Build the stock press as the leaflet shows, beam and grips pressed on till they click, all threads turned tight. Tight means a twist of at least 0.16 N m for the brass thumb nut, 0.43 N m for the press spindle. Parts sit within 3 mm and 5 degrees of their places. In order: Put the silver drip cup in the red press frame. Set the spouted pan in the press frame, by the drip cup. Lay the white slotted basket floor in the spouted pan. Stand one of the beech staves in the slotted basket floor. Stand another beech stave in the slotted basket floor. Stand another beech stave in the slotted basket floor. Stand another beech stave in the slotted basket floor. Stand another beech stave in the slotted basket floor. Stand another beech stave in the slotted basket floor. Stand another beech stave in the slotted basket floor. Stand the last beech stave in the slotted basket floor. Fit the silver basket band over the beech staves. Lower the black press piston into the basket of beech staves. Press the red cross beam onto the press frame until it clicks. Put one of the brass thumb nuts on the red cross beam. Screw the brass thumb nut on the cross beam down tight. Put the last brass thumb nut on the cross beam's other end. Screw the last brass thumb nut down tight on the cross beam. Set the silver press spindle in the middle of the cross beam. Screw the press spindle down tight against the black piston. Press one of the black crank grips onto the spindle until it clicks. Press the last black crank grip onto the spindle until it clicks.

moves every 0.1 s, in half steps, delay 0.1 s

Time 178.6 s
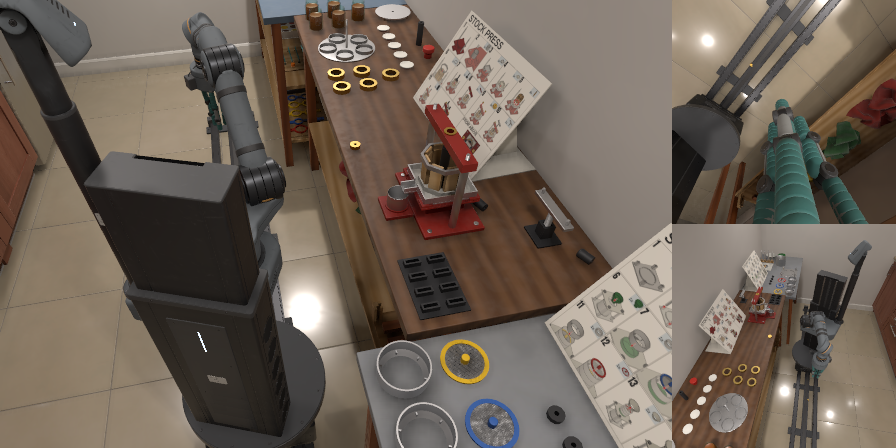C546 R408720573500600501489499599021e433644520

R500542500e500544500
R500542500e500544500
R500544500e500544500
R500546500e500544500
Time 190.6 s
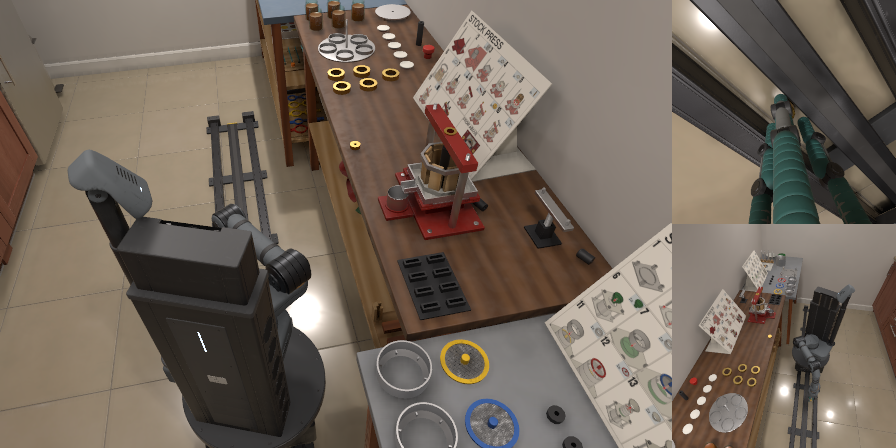C546 R400903534500600500598500521034e415774519

R500522500
R500528500
R498526499
R501520498
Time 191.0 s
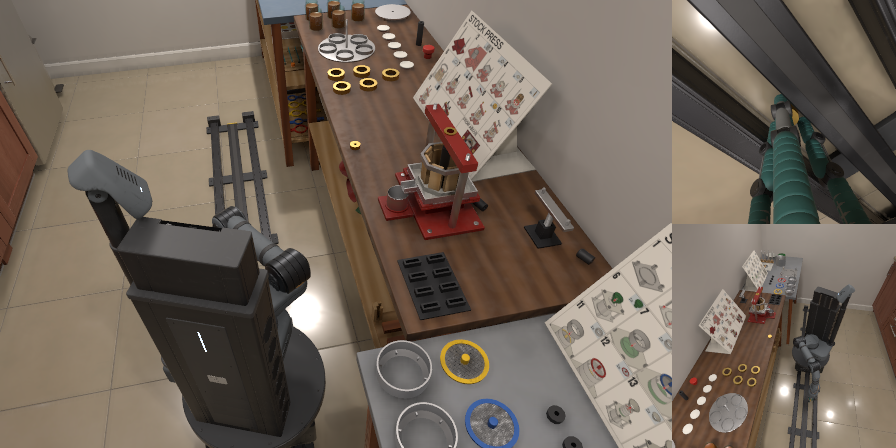C546 R399906534500600500598500521033e415777519

R503520497500500500490
R504518498498500499490
R504518498500500497490
hold
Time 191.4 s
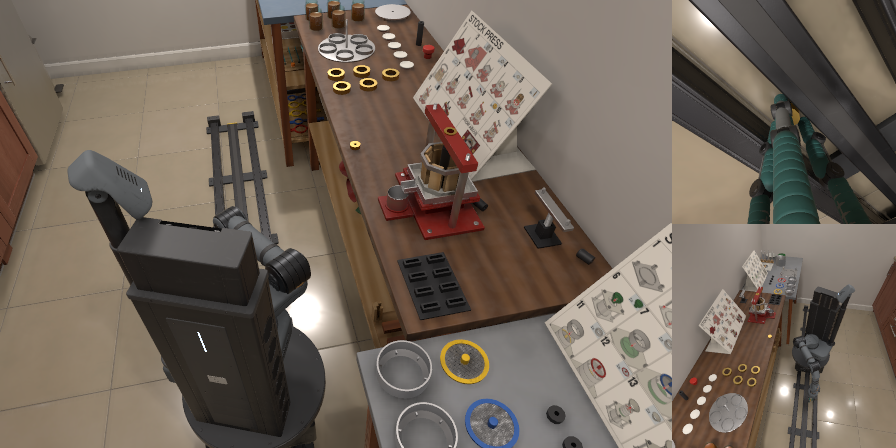C546 R399906534499600499598501521033e415778520

hold
hold
R504516498
R504506498
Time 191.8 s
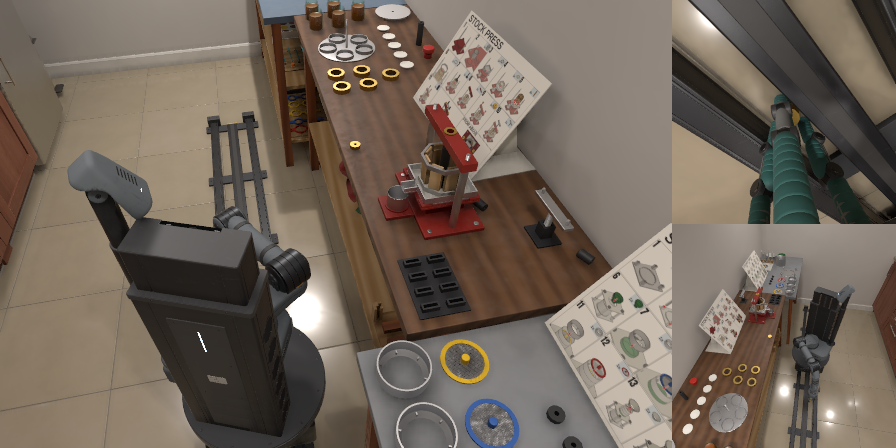C546 R399906534499600500598501521032e415777520

R504490498
R504470498
R500450500
R500444500
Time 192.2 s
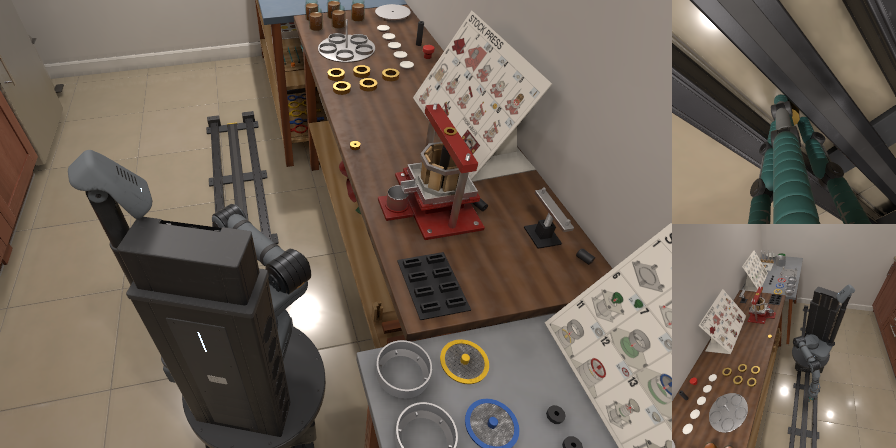C546 R399902534500600500598500521032e415774519

R500442500
R500434500
R500424500
R500410503500494500500e522426480
